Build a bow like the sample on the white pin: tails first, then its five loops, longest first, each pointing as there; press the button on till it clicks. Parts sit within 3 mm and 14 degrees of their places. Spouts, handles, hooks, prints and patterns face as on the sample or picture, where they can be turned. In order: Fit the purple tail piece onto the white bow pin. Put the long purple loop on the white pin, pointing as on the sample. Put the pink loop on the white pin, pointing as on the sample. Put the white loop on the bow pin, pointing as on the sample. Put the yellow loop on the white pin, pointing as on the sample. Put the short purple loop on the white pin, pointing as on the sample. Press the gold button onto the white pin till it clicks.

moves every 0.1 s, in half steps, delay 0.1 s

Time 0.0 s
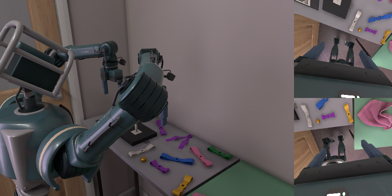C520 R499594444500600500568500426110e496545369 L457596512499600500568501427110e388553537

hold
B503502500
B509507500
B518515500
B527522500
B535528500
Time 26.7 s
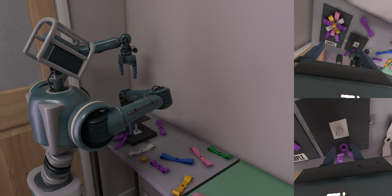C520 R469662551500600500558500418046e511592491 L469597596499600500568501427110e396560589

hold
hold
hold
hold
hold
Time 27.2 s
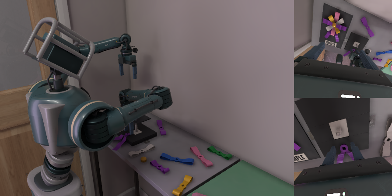C520 R469663551500600500558500418046e511592491 L469597596499600500568501427110e396560589

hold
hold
R497502497500500500494
R492504494
R489510488
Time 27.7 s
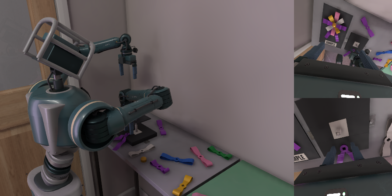C520 R469663551500600500558500418046e511592491 L469597596499600500568501427110e396560589

R487514487
R491514492
R497512497
R498508499
R500504500
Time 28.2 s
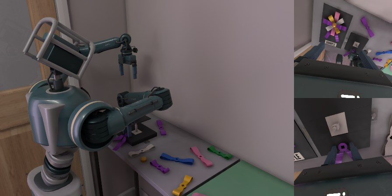C520 R466666549500600500558500418040e511594492 L469597596499600500568501427110e396560589

hold
R500500500500500500480
R500500500
hold
hold
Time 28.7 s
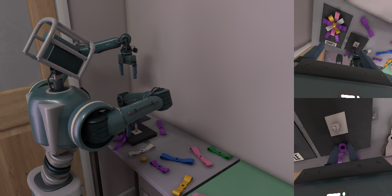C520 R466666549500600500558500418027e511594492 L469597596499600500568501427110e396560589

hold
hold
R503490503500500500492
R508478506
R514462511
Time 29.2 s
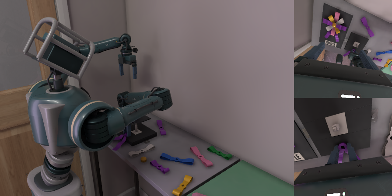C520 R467665549500600500558500418027e511594492 L469597596499600500568501427110e396560589

R517454514
R520452516500498500500
R522454518
R526464521
R528478523
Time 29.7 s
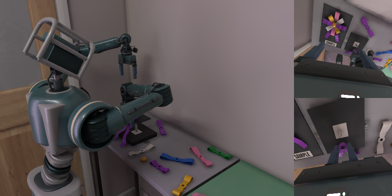C520 R472653553499600500558501419027e512589490 L469597596499600500568501427110e396560589

R528490520
R523498516
R514500508
hold
R500500500
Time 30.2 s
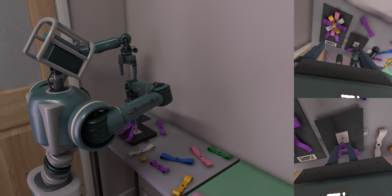C520 R477651557499600500559501419027e511588491 L469597596499600500568501427110e396560589

hold
hold
R502502501
R503504503
R503504503
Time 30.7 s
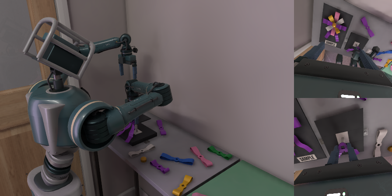C520 R478651557500600501559501419027e511588491 L469597596499600500568501427110e396560589

R503504503500502500500
R503506503
R502510501
R500512500e497498503
R500512500
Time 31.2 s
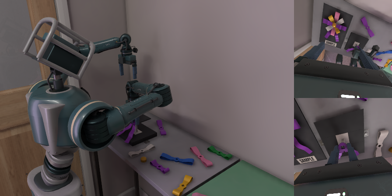C520 R478653557500600500558501418027e511589491 L469597596499600500568501427110e396560589

R500510500
R500510500
R500512500
R500512500
R500512500
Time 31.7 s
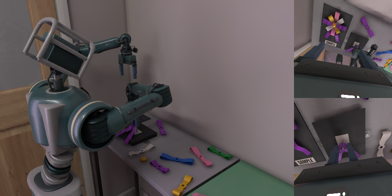C520 R478656557500600500558501418027e511589491 L469597596499600500568501427110e396560589

R500510500
R500510500
R500510500
R500512500
R500512500
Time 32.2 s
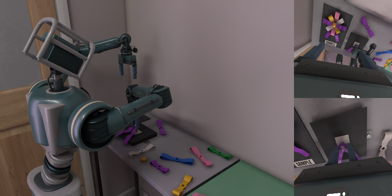C520 R478659557500600501558501418027e511591492 L469597596499600500568501427110e396560589

R500512500
R500512500
R500512500
R500510500
R500510500
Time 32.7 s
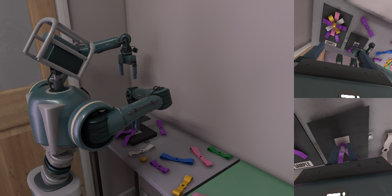C520 R478662557500600500558501418027e511593492 L469597596499600500568501427110e396560589

R500510500
R500512500
R500512500
R498512499
R498510499
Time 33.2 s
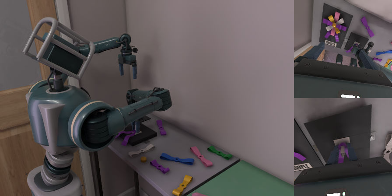C520 R478665558500600500558501418027e511594492 L469597596499600500568501427110e396560589

hold
hold
hold
R500502500500500500512
hold
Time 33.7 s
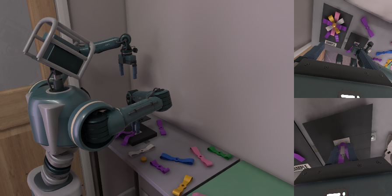C520 R478666557500600501558501418026e511595492 L469597596499600500568501427110e396560589

hold
hold
R500494500500502500500
R500480500500506500500
R500454500500512500500
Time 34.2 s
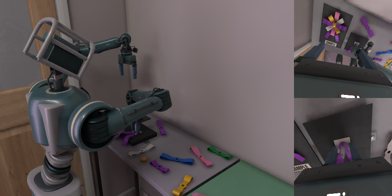C520 R478665557500600500557501418038e511595492 L469597596499600500568501427110e396560589

R500428500500518500500
R502420501500524500500
R506430502500528500500
R513454506500530500500
R521480512500534500500
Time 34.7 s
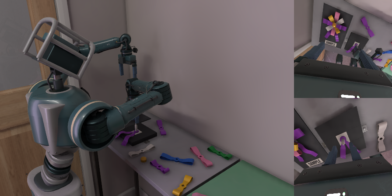C520 R479648558500600501540501408038e511586491 L469597596499600500568501427110e396560589

R527498514500536500500
R527504514500538500500
R527504514500538500500
R529502515500538500500
R529502515500538500500
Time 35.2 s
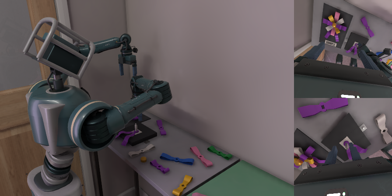C520 R486647561500600501507501400038e511586491 L469597596499600500568501427110e396560589

R530504514500538500500
R530504514500538500500
R527502514500538500500e495496503
R527502514500538500500
R527502514501538498500
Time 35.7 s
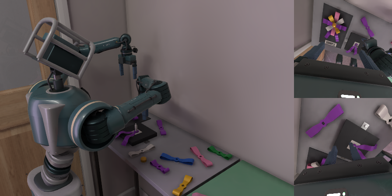C520 R493648565499600501472500404038e510586492 L469597596499600500568501427110e396560589

R529502515500538500500
R529502515500538500500
R528504513500538500500
R528504513500538500500
R527502514500538500500
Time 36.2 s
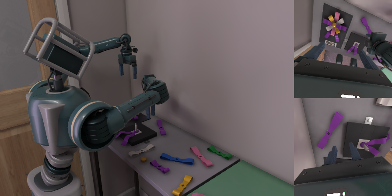C520 R501648569499600501440500420038e508587494 L469597596499600500568501427110e396560589

R529502515501538498500
R529504515501538498500
R529504515500538500500
R527502514500538500500
R528502513500538500500
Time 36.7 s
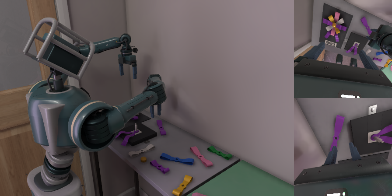C520 R508649573499600501416500446038e505589497 L469597596499600500568501427110e396560589

R526510513500538500500
R524522512500538500500
R518538509501538498500
R513554506501536498500
R505556504500528500500
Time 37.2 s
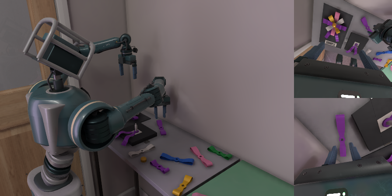C520 R514655576499600501402500478038e501593501 L469597596499600500568501427110e396560589

R502546501500520500500
R502528501500512500500
R500512500
hold
hold
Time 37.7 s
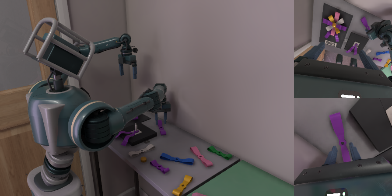C520 R515664576499600501400499491038e500599503 L469597596499600500568501427110e396560589

hold
R500506500
R501514498
R503526500500500497500
R503534500
R500530500
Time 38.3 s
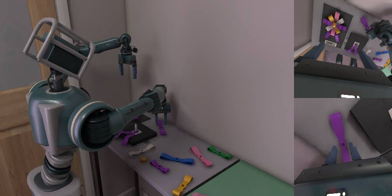C520 R515666576500600501400500491038e500601503 L469597596499600500568501427110e396560589

R500520500
R500510500
hold
hold
R502500501500500500483
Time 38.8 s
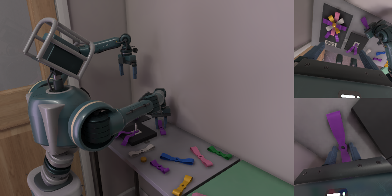C520 R515671576500600501400501491038e499603503 L469597596499600500568501427110e396560589

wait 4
R500500500500500500494
hold
hold
R498488499
R497472500
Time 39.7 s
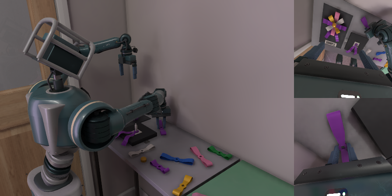C520 R515671576500600501400501491026e499604504 L469597596499600500568501427110e396560589

R499450502500494500500
R497436500500488500500
R496420499500482500500
R487416494499480502500
R464428481500476500500
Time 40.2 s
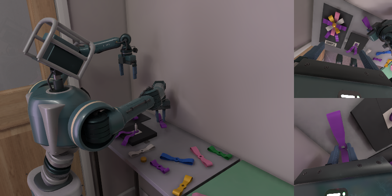C520 R515657576501600501401501483026e501596502 L469597596499600500568501427110e396560589

R440450469500472500500e533448462
R420474459500472500500e531456461
R408490454499474502500e525468466
R405498452499476502500e519476474
R407500453499476502500e511480480
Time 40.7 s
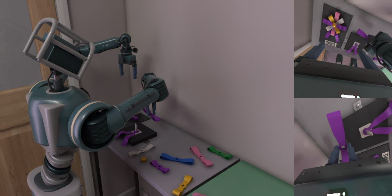C520 R498646568501600502408501460026e508584494 L469597596499600500568501427110e396560589

R416506458499476502500
R432514466499480502500
R458522479499486502500
R481526492499492502500
R494518498500496500500
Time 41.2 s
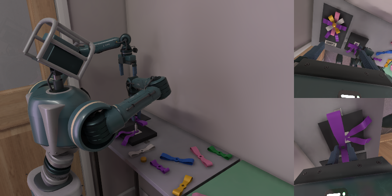C520 R479648558500600501417501444026e509581491 L468597596499600500568501427110e396561589

hold
hold
hold
hold
R503504500
R504506501
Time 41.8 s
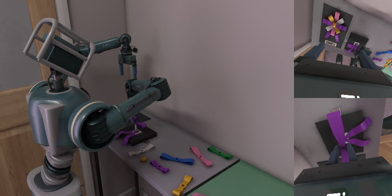C520 R478650558500600501418501442026e509582491 L469597596499600500568501427110e396561589

R504510501
R502510501
R500512500
R500512500
R500512500
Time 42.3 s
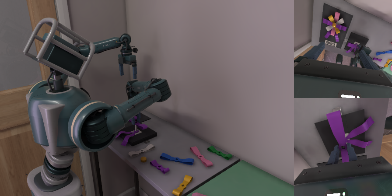C520 R479653558500600501418501443026e510583491 L469597596499600500568501427110e396561589

R500510500
R498510499
R500512500
R500496500
hold
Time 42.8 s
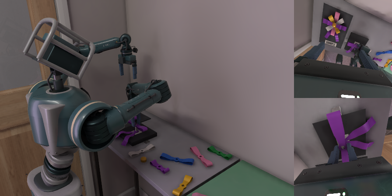C520 R479656558500600501418501443026e510585492 L469597596499600500568501427110e396561589

R500494500
hold
hold
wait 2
R498498499
R497500497502500501500
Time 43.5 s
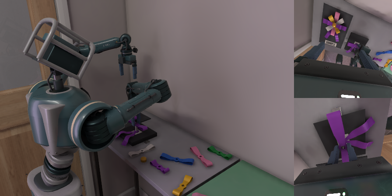C520 R479655558500600501418501443026e510584492 L469597596499600500568501427110e396561589

R498504499
R500510500
R500512500
R500512500
R500512500
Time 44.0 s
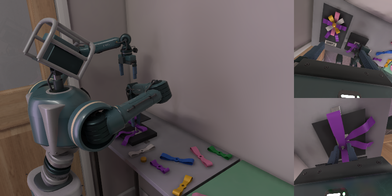C520 R479656558500600502418501443026e510585491 L469597596499600500568501427110e396561589

R500512500
R500512500
R500512500
R500512500
R500510500
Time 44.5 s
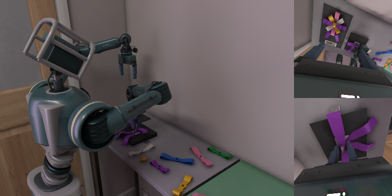C520 R479659558500600502418501443026e510587492 L469597596499600500568501427110e396561589

R500510500
R500512500
R500512500
R500512500
R500512500
